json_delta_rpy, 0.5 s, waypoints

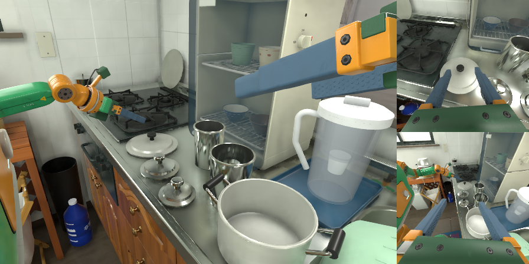R 356 -133 1210, 17 90 -41, 97 -23 -10, 80. L 422 424 982, 81 18 -56, 27 -96 8, 58. Camera 159 -257 1265, 55 72 -42, 80 -59 2

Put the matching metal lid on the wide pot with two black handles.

{"right": {"position": {"x": 0.2, "y": -0.2, "z": 0.1}, "rotation": {"roll": 0.1, "pitch": 0.0, "yaw": 0.1}}, "left": {"position": {"x": 38.3, "y": 17.2, "z": -27.5}, "rotation": {"roll": 4.2, "pitch": 0.2, "yaw": 4.3}}}
